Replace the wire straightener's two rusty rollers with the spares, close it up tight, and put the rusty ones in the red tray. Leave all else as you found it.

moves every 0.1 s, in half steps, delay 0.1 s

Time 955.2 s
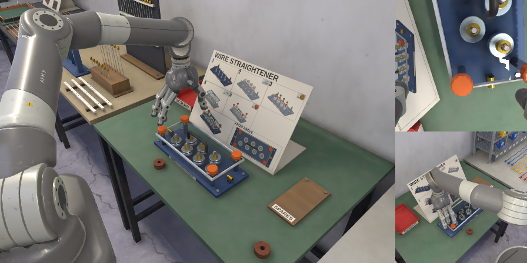C537 R480651487500600500410500456148t500414678i530612666m500585679r470613666e411559420

Rt500492497i500510493r500510492
Rt500496498i500508493r500508493
R502490496500496500500t500505499i500505496m500492500
R503466492500486500500t500511500i500503497m500488500
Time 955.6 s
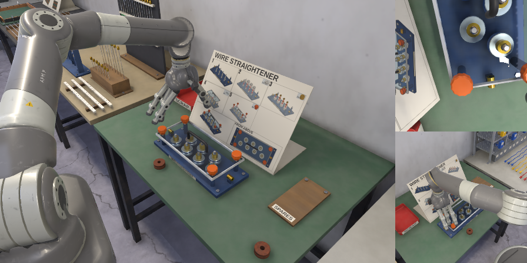C537 R480650487500600500411500455152t500410676i530623658m500589678r470623658e411558420

R511454469500474500500t500511500m500488500
R529462431500462500500t500510499m500489499
R542480401500458500500t500508500m500489500
R547498389498460500500t500507500m500489500
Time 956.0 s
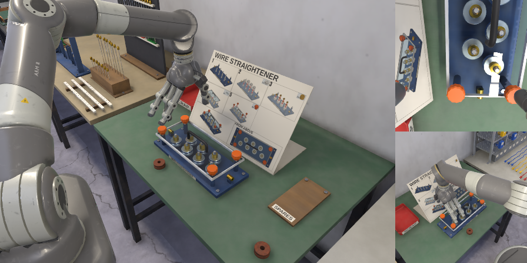C537 R486643473500600501426501433126t500423676i530620661m500572678r470624657e412545414

R547510385498460500500t500506500m500488500
R547514387498460500500t500507499m500488500
R547512387498460500500t500507499m500488500
R549512384498460500500t500508499m500488500
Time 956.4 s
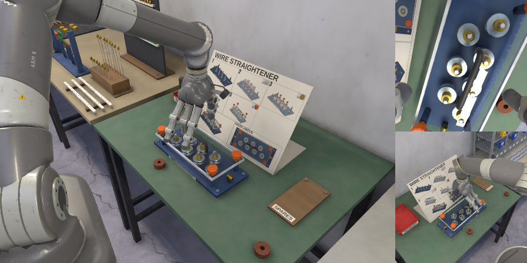C537 R496645448500600501450501413104t500430676i530619662m500558678r470624657e418533406

R547512385498460500500t500508500m500488500
R547512387498462500500t500509500m500488500
R547512389498460500500t500510500m500488500
R547514387498460500500t500510500m500488500
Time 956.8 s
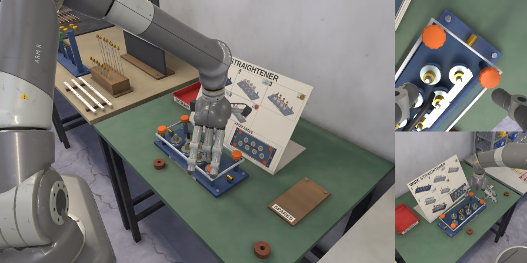C537 R507648423500600500479500402081t500439676i530619662m500544678r470624657e430523398

R547514387500460498500t500510500m500489500e555474464
R547512387500460498500t500510500m500495500
R547512387498460500500t500512500m500496500
R547512387498460500500t500512500
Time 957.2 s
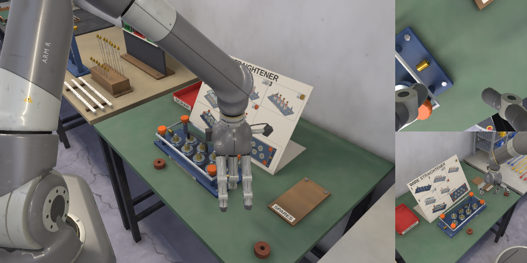C537 R517651398500600500511500401061t500451676i530619662m500535678r470624657e443518389

R547514387500460500500t500512500m500498500
R545516389500462500500t500501500m500498500
R545526393498460500500t500504499i500504497m500491498r500498502
R540544403498456498500t500505500i500505495m500499500r500501500
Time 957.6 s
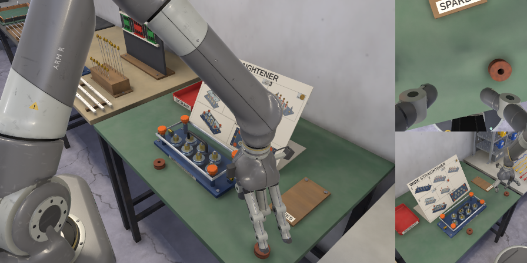C537 R527656374499600500541500409050t500458676i530620661m500532678r470624657e459516379

R531556427500458498500t500505500m500501500
R516556458500468500500t500505500
R505544485500480500500
R500528498
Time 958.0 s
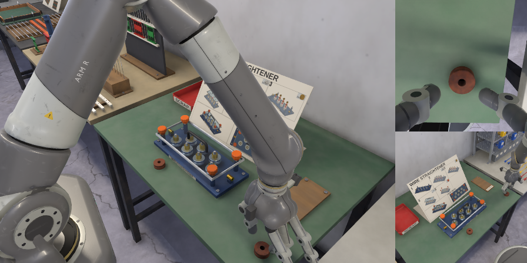C537 R532667363499600500562501422045t500464676i530624657m500532678r470625657e472521375

R500512500500498498500
R500504500
hold
hold
R500512500
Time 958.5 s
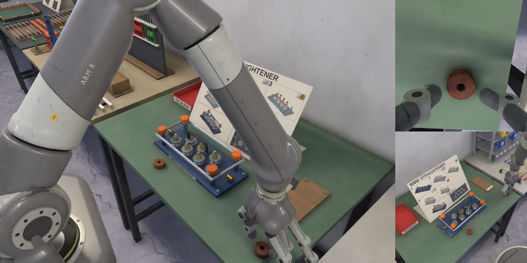C537 R532669363500600500563500423044t500465676i530624657m500532678r470625657e473521375

R502524500
R502528502
R500522500
R498512500
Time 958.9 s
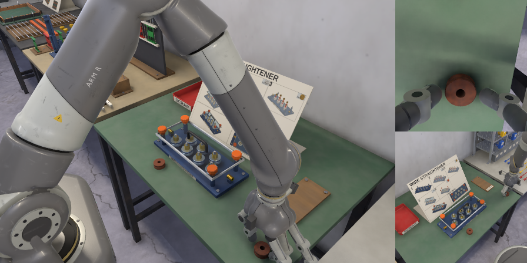C537 R532674364500600500563500422044t500465676i530624657m500532678r470625657e477524376

hold
hold
Rt500504500m500496500
Rt500505500
Rm500496500
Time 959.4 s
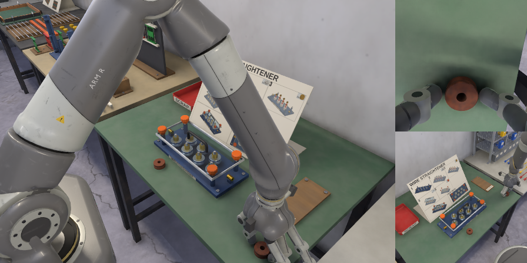C537 R532675364500600500563500422041t500466676i530624657m500531678r470625657e477525376

Rt500505500m500501500
Rt500502499i500500501m500496499
Rt500506498i500497503m500489497r500497503
Rt500510497i500493506m500481494r500492506
Rt500511497i500493506m500481494r500491508
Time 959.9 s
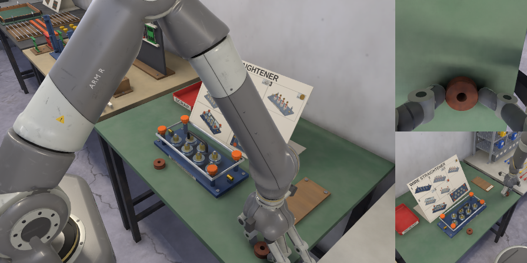C537 R532675364500600500563500422036t500469675i530623658m500529678r470624658e477525376

R500496500500498500500t500512497i500492506m500481494r500492506
R500488500500480500500i500492506r500492506
R500480500500456500500i500492506r500492506
R500474500500426500500i500492505r500492505
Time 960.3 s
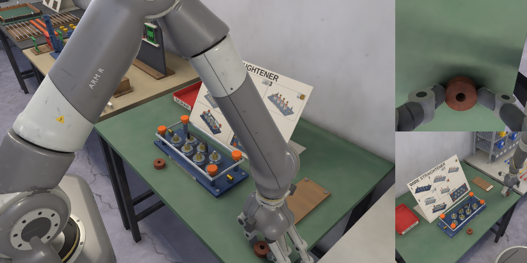C537 R532673364500600500571500430034t500470675i530614666m500528677r470613666e476522373

R500468500500400500500i500492505r500492505
R500456500500390500500i500492505
R500446498500390502500i500492505r500493504e479464452
R500434500500390502500i500492505e471462453
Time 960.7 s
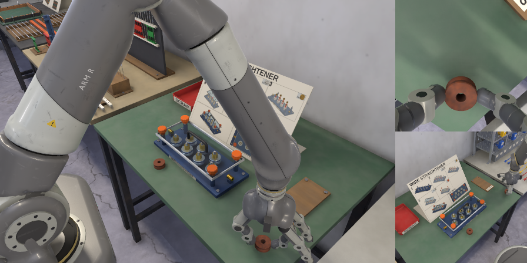C537 R532665364500600500600500498034t500470675i530605672m500528677r470605672e473515362

R500428500500390500500
R500432500500394500500i500497501r500497501
R500442500498396502500
R502450500498398502500r500497501
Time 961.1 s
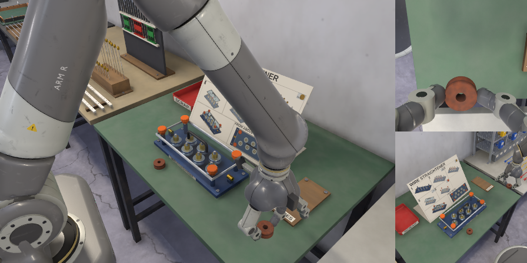C537 R532650364501600500568499573034t500470675i530597676m500528677r470599675e466507351

R502458500500408500500i500498501r500496501
R500474500500444500500
R500492500
hold
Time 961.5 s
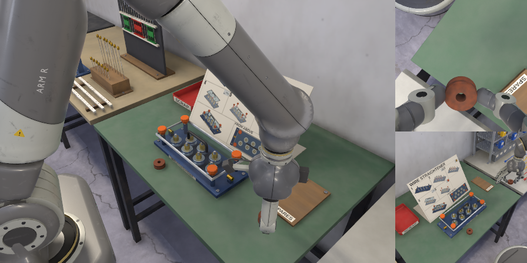C537 R532643363500600500520500598034t500470675i530596676m500528677r470595676e463505347

hold
hold
B501500505
B503500514
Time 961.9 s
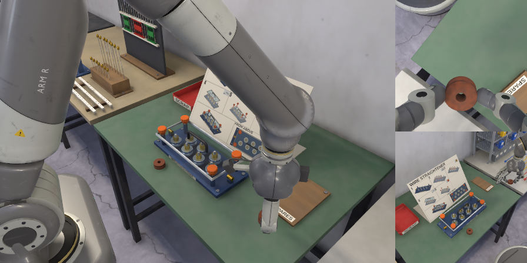C537 R532643364500600500521500598034t500470675i530595676m500528677r470594676e463505347

B505500525
B507500534
R498498502 B509500543
R498498502500498500500 B511500551
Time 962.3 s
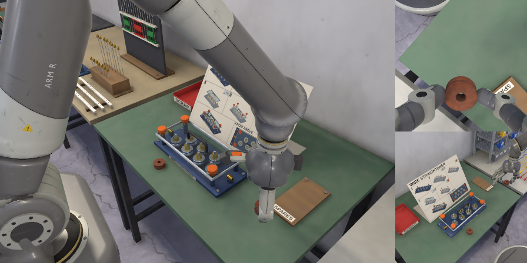C537 R530643375500600500513500599034t500470675i530595676m500528677r470594676e463505354

B513501558
R500500502 B514501565
B514501570
B515501573
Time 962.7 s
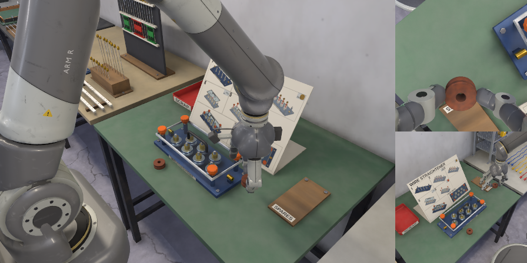C537 R523643400500600500493500600034t500470675i530595676m500527677r470594676e461505367

B516501576
B516501578
B516501579
B516501577
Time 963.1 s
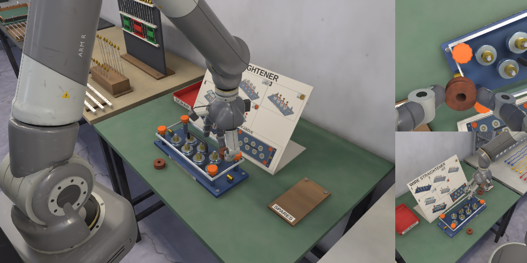C537 R508643428500600500470500595034t500470675i530595676m500527677r470594676e455505381

B516501574
B515501571
B513501565
B512501559
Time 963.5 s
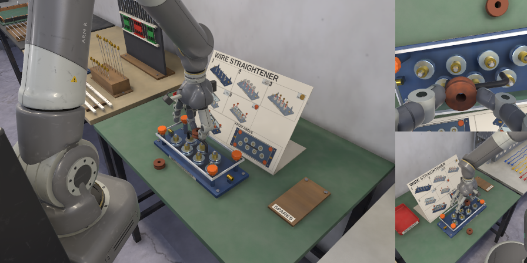C537 R487643451500600500449500586034t500470675i530595676m500527677r470594676e447505393

B510501552
B509501543
B507501534
R502498498 B505501525
